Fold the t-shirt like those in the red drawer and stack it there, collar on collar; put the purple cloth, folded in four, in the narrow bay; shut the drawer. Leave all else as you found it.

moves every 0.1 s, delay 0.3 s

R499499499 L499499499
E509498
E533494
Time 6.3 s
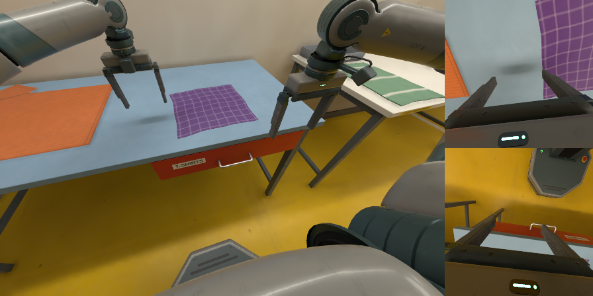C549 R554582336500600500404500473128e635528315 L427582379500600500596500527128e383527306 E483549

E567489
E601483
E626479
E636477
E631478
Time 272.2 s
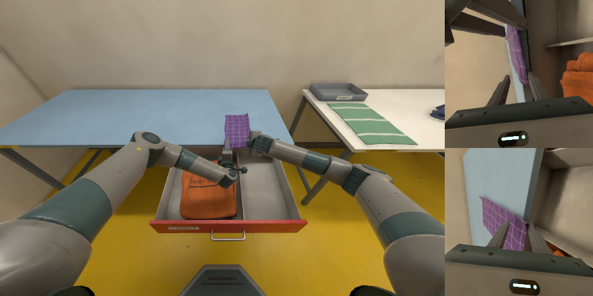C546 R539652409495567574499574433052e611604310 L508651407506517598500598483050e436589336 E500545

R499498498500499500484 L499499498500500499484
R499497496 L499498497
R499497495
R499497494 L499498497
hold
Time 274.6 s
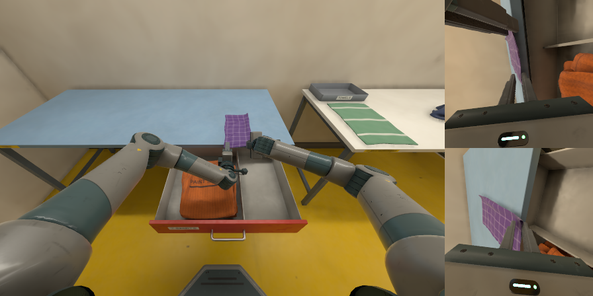C546 R539651406495567574500574433020e613604309 L508651405506518598500598482018e435590336 E500545

hold
hold
R499499499500500500480 L499499499501500500482
hold
hold
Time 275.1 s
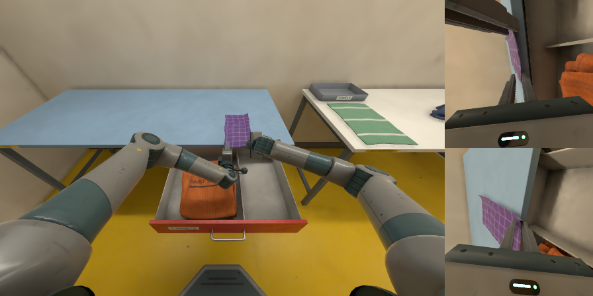C546 R539651406495567574500574433020e613604309 L508651406506518598500598482018e435589336 E500545

R500501498500500500500 L499499499500500500500
hold
hold
hold
hold
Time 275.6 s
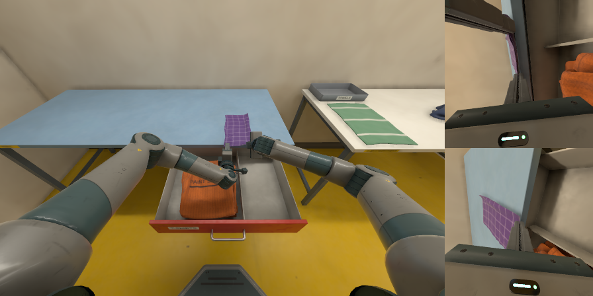C546 R539651406495567574500574433002e613604309 L508651406506517598500599483002e435590336 E500545

R499496498498500500500 L499494499497500500500
R499490497497500500500 L500488498493500500500e495481506
R499482496495500500500 L500481497487500500500
R499474496494500500500 L499476495483500500500
R499470497493500500500e499477513 L499472495481500500500
R500469497492501500500e498475514 L499470495480500499500
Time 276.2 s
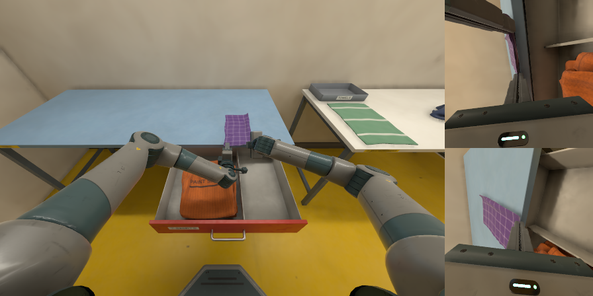C546 R539650405495567574500574432002e613603309 L508650406506519598500598481002e435588336 E500545

R500469497492500499500 L500469496479500499500
R500469497491500499500 L500469496479500499500
R500469496491500499500 L501469496479500500500
R500468497491500500500 L501469496480500500500e492456503
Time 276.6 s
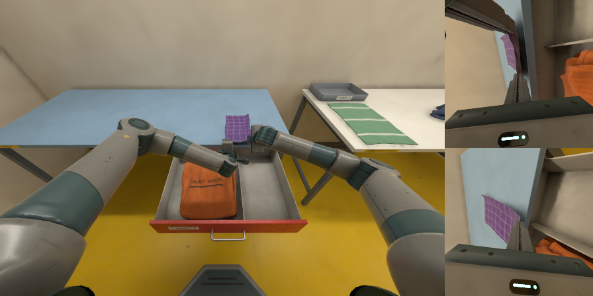C546 R539642405495572569500569428002e614597312 L508642405505537593500593463002e430576339 E500545

R500467497491500500500 L501468496480500500500
R500468497491500500500 L501468496480500499500
R501468497491500500500 L501467496480500499500
R501468497491500500500e492474513 L501468497480500499500
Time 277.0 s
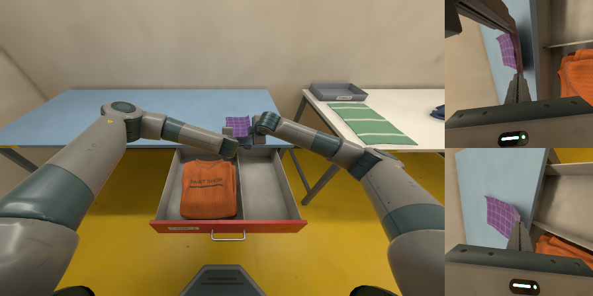C546 R539633404495578562500562422002e613590316 L508634404505557582500582443002e426563341 E500545

R501470497491500499500 L502469497481500499500
R501472497492500499500 L502471498482500499500
R501477497494500500500 L501477497485500500500
R501483498495500500500 L501482498489501500500
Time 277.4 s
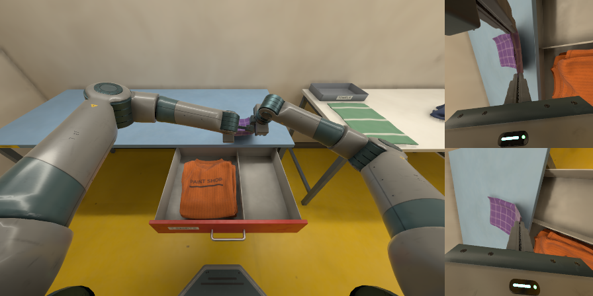C546 R539624403495584554500554416002e612583320 L509624403505573569500569427002e425550341 E500545

R500488498 L501489498
hold
hold
R499498499 L499498499
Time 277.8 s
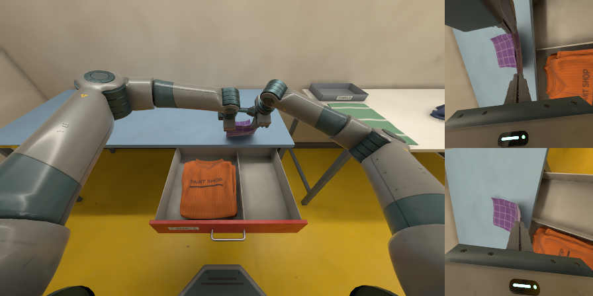C546 R540616403495588548500548412002e610577322 L509617403505583555500555417002e426544340 E500545

hold
hold
R500493499499500500500 L500492498498500500500
R502485498498500500500 L502485498496500500500
R504475497496500500500 L504475497494500499500
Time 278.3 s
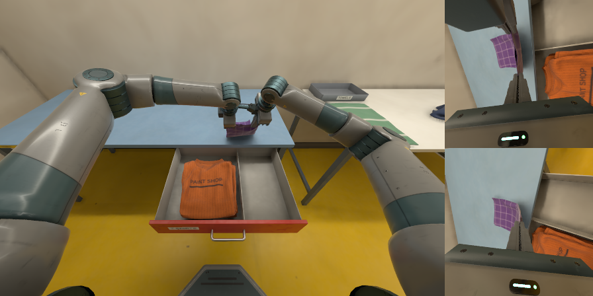C546 R540615403495588546500547411002e610576323 L509615403506585553499553415002e426543340 E500545

R506468495495500500500 L507469495492500499500
R508464494493500500500 L508465494491499500500e513481498
R509462494493500500500 L510462493490500500500e517479498
R511462493492500499500 L511462493490500500500
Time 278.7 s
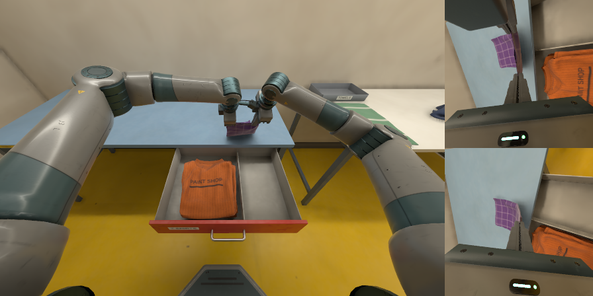C546 R541612403495589545500545411002e610574323 L510612403506586550499550414002e427541340 E500545

R512462492492500499500 L512462492490500500500
R513463490492500499500 L514463491489500500500
R514463489492500500500 L514463490490500500500
R516464488492500500500 L516463488490500500500
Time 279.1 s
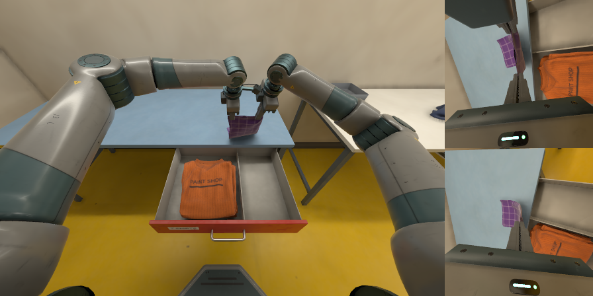C546 R543601401494592539500539408002e610567325 L513601401505591542500542409002e431535339 E500545

R517464487493500500500e504471500 L516464487492500500500
R518465486493500499500 L518466485493500500500
R518466484493500499500e509460494 L518466484493500500500
R519468482493500500500e512460491 L519468482493500500500e527485493
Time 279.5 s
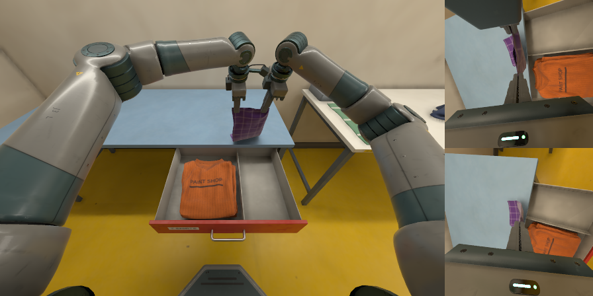C546 R548590398495595531500531405002e609560325 L517590399505595531500531405002e438530338 E500545

R520469480493500500500e515460488 L519470480493500500500
R521471477493501500500e515465487 L520472477493500500500
R521475474492500500500e515469486 L521477473493500500500
R520483470492500500500e517472484 L520484469493500499500
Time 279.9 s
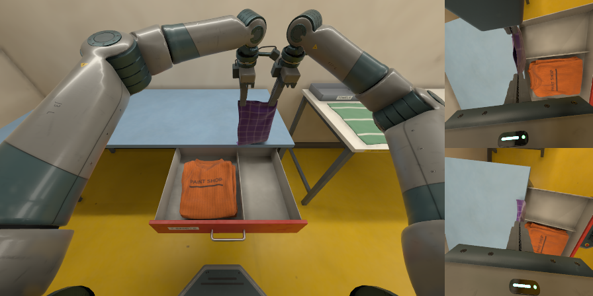C546 R554580394495597524500524403002e612548323 L523580394505597524499524403002e446525337 E500545

R518492466492500500500e521479481 L519492465493500499500
R516500463493500500500e523485480 L516500463494500499500
R515505461494500500500e524492480 L514505462494500500500
R513509461495500500500e524493479 L512509461495500500500
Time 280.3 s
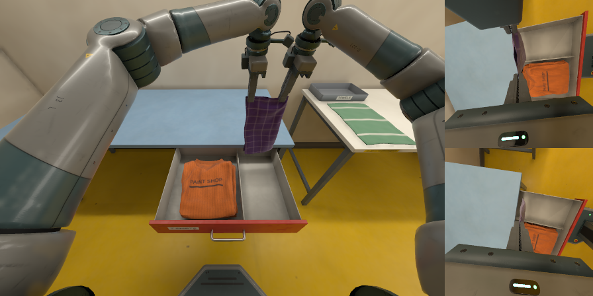C546 R560573387495599516500516401002e618538319 L529573387505598517500517401002e452520335 E500545

R511511461496500500500e523494479 L511511461495500500500
R510513461496500500500e521499481 L510514461495500500500
R508514462495500500500e520502482 L508515462495500500500
R506517462495500500500e517509486 L506517462495500500500
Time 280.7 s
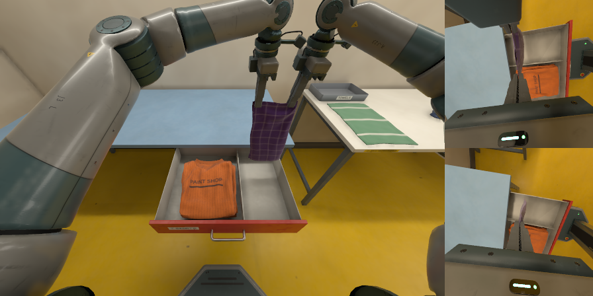C546 R565573376495599510500510401002e625534312 L534573376505599511500511401002e454520334 E500545

R504520463495500500500e516511487 L504519463496500500500
R502523465496500500500e515513488 L502522466496500500500
R500525468497500500500 L500525468
R500528471497500500500 L499528471497500499500
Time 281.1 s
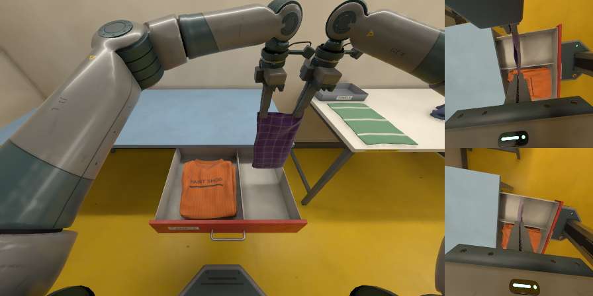C546 R568578364495600506500506400002e632533306 L537578365505600506500506400002e453522335 E500545

R499530474 L499531474
R499532476498500500500 L499533477498500500500
R499533479498500500500 L499534478498500500500
R499533482 L499533481
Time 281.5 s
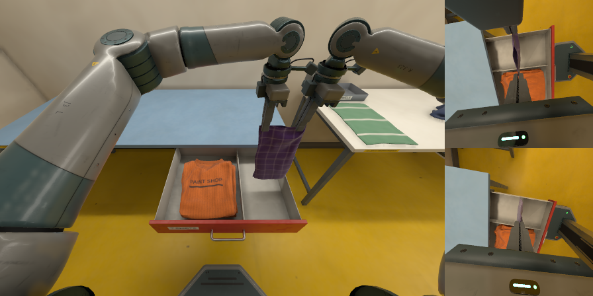C546 R568586355495600503500503400002e637537301 L538586355505600503500503400002e451525337 E500545

R500531484498500500500 L499530484
R499525488 L499525488499500500500
R499518491 L499519491
R499511494 L499512495499500500500
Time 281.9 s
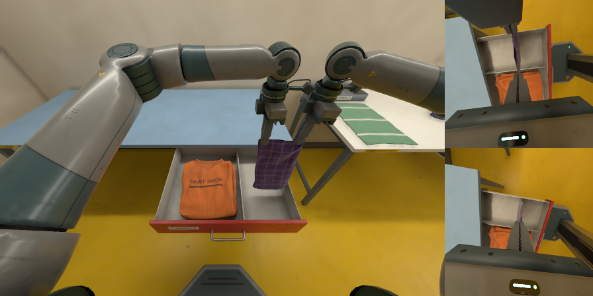C546 R568596348495600501499501400002e640543299 L538596348505600501500501400002e449531338 E500545

hold
R499501498 L499501498
hold
hold
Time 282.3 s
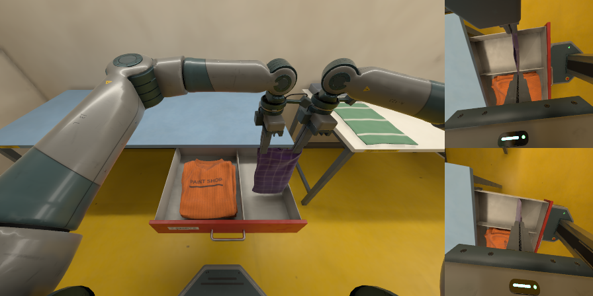C546 R568603345495600500500500400002e641546298 L538603345505600500500500400002e449536339 E500545

hold
hold
hold
hold
hold
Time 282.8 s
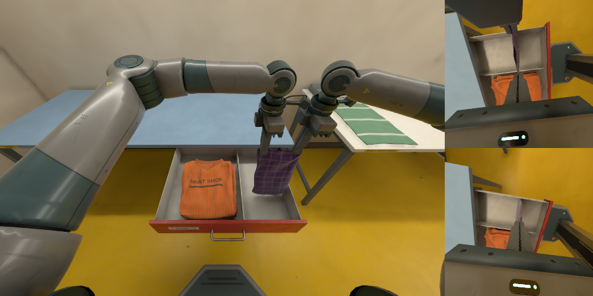C546 R568604345495600500500500400002e641546297 L538604345505600500500500400002e449536339 E500545

hold
R494502499 L494502499e496499500
R490505499 L490506499
R485512500 L484512500
R483517502 L482516503
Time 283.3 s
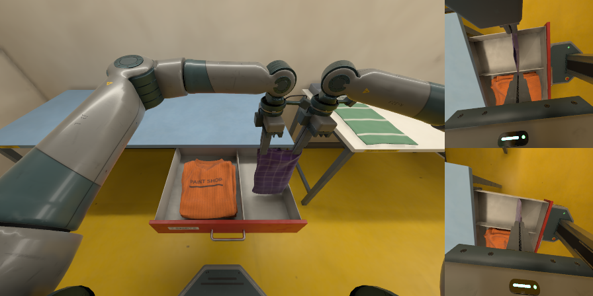C546 R568604345495600500500500400002e641546297 L538604345505600500500500400002e449536339 E500545

R486521507 L486521508
R491523513e491509511 L491523512
R496523518 L496524517
R499523520 L498522520
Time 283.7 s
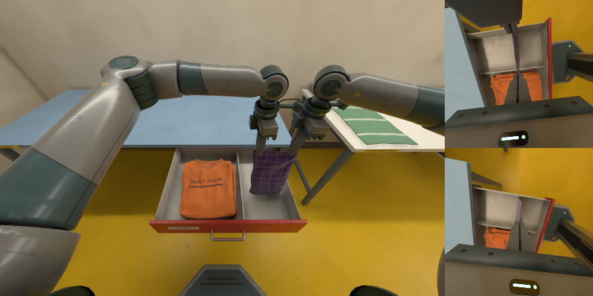C545 R565608346495600500500500400002e640547300 L534608346505600500500500400002e446537340 E500545

R498522521 L499522521
R499522522 L499522522
R499522522 L499522522
R500522522 L499522522
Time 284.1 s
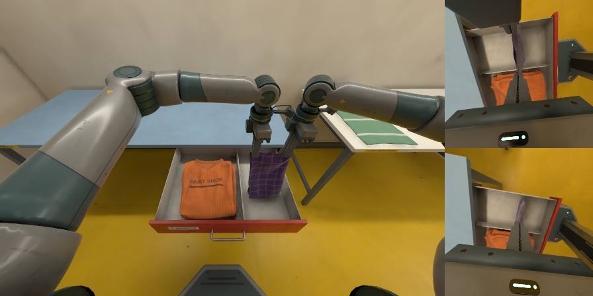C546 R563615351494600499500499400002e637550303 L533615351505600500500500400002e445542341 E500545

R500521522 L500522522
R501521522 L500522522
R501521522 L501522522
R501521522 L501521522
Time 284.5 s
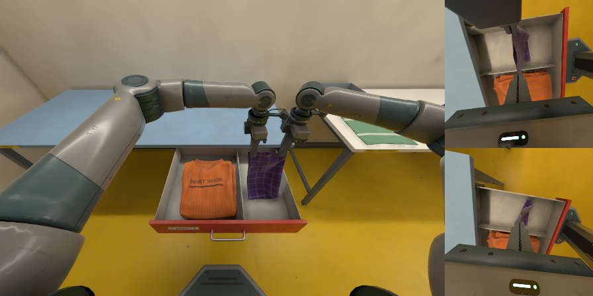C546 R563622358494600499500499400002e635554306 L533622358505600500500500400002e446547341 E500545

R501522522 L501521522
R501521522 L500521523e513515499
R500520524 L500520524e512513498
R500519524 L500519524
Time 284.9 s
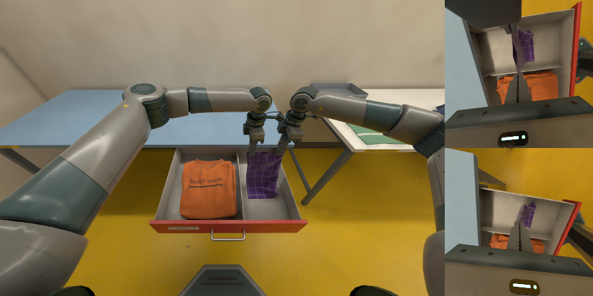C546 R564629365494600499500499400002e632557309 L533629365505600499500499400002e449552341 E500545

R500518525e484506513 L500518525
R500518525e483508513 L500518525
R500519524e483507513 L500519524
R501520522e483512512 L500521522
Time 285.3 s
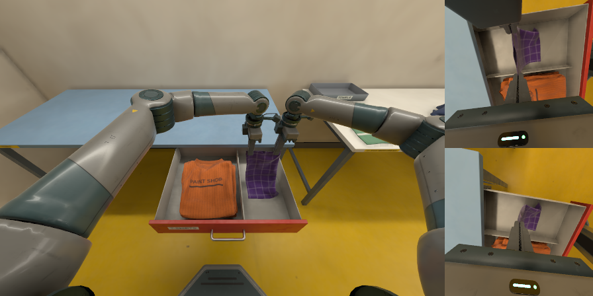C546 R565635373494600499500499400002e628561312 L534635373505600499500499400002e452556340 E500545

R501523518 L500523519
R501525514502500500500 L501525514
R501528507503500500500 L501528506503500500500
R502529499505500500500 L502529499505500500500
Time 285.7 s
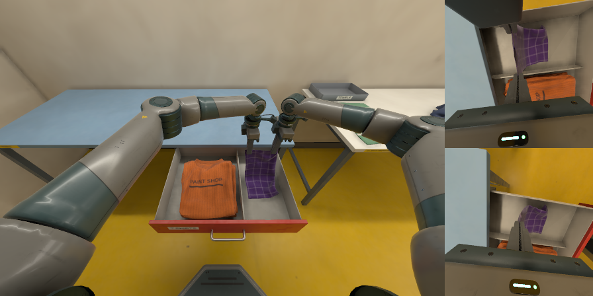C546 R565642380495600499500499400002e624563315 L534642381505600499500499400002e457561339 E500545

R502528492507500500500 L502528492507500500500
R503526487508500500500 L502526486508500500500
R502522482509500500500 L502522481509500499500
R502518478509500500500 L502519477509500499500
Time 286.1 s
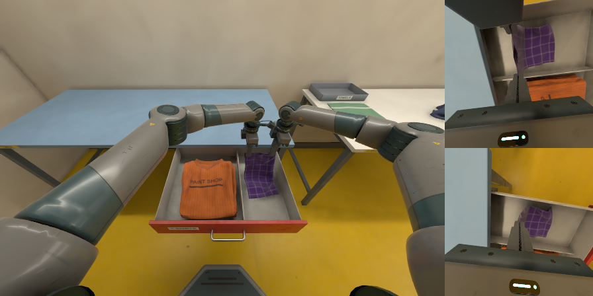C546 R566651383495600502500502400002e622568316 L535651383505600502500502400002e460566338 E500545

R502515474508500500500 L502515474508500499500e492503502
R502513473508500500500 L502513473507500500500
R502513472507500500500e518508481 L502512473507500500500
R502514473508500501500e517507481 L501514473507500500500
